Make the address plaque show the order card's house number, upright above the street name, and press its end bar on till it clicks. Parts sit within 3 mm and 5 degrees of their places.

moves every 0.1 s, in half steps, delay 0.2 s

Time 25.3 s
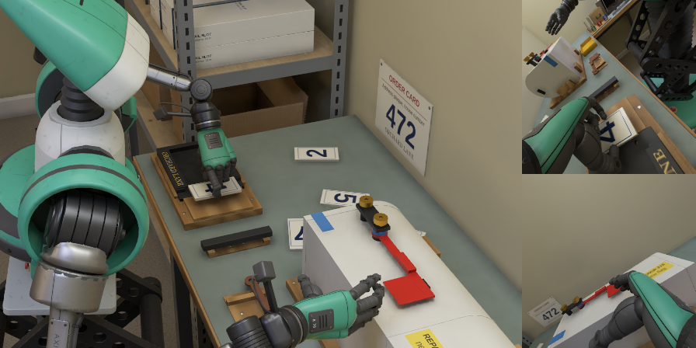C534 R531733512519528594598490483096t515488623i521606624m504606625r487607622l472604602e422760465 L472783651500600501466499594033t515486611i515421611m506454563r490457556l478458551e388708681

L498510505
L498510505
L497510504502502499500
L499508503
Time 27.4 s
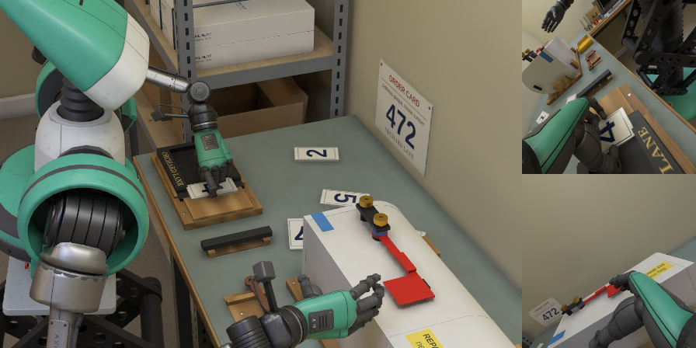C534 R531733512519528594598490483096t515488623i521606624m504606625r487607622l472604602e422760465 L469787658500600502467498594033t515486610i515421611m506454563r490457556l478458551e388708681

Lt501489498i502511497
Lt499500500i500501500
Lt500501502i500499502
Li500498503
Lt499503505i500497505
Lt499503505i500497505
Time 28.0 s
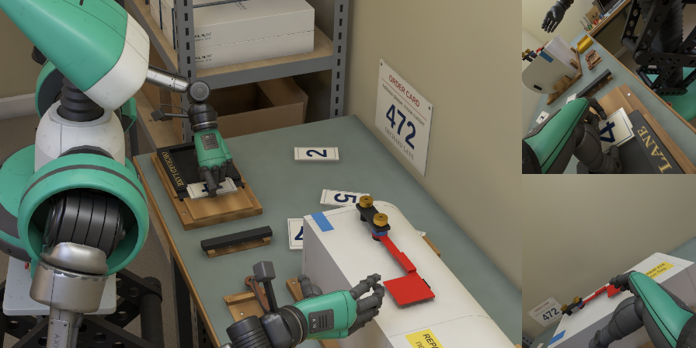C534 R531733512519528594598490483096t515488623i521606624m504606625r487607622l472604602e422760465 L469787658500600502467498594033t515486611i515421611m506454563r490457556l478458551e388708681

Li500498504
Lt499501503i500498503
Lt501500501
L501504502501500502500t500499500i499497502
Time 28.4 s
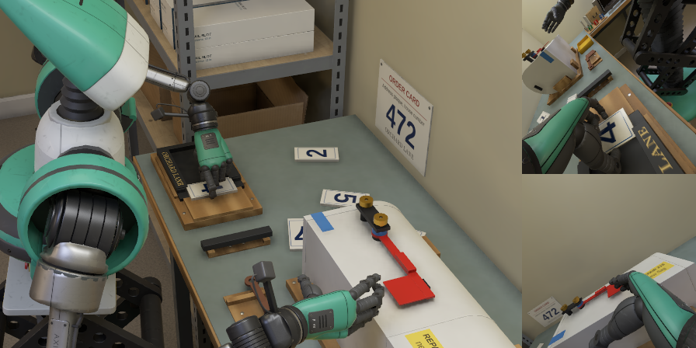C534 R531733512519528594598490483096t515488623i521606624m504606625r487607622l472604602e422760465 L469787658500600502467498594038t514490617i515419616m506454563r490457556l478458551e387708681

L500502500t501500500i499496502
L500498500505500502500
L502496499511500503500t501500500i499496501
L506496499513500504500i499496500
L512494501514500506500t500500499
